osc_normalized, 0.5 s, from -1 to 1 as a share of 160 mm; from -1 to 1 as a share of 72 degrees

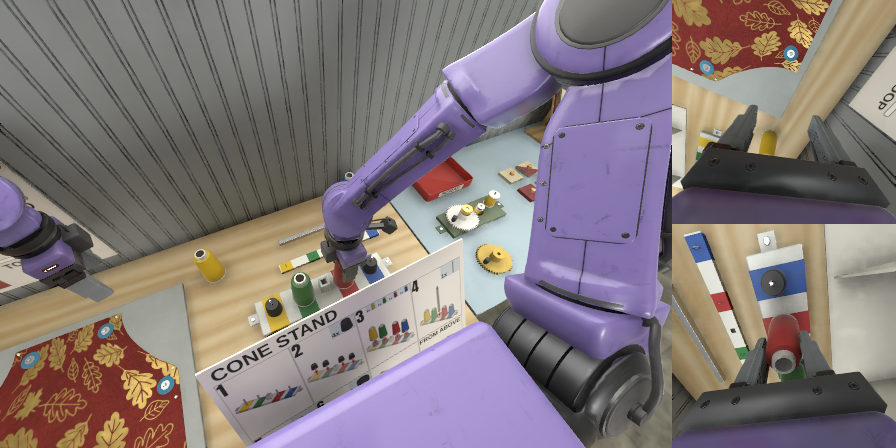R 368 -167 79, 0 0 -100, -100 0 0, 44. L 500 277 172, 0 0 -100, 97 25 0, 72. Base. Head -25 54. Camera 116 -31 636, 53 -25 -81, -42 -91 0

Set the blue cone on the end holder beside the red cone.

[0.002, -0.006, 0.057, 0.000, 0.000, 0.000, -0.25, 0.000, 0.000, 0.000, 0.000, 0.000, 0.000, -0.53, 0.000, 0.000, 0.000, 0.000, 0.000]
